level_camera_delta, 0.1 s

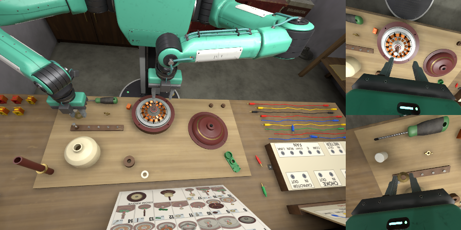R -300 607 324, 0 100 -1, 100 0 7, 33. L 31 502 376, 0 100 -1, 100 0 8, 54. Base. Camera 694, 13 86 50, 99 -15 0

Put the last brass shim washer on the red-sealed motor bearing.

R553482497500500500495 L552504490500500500503 B500500500
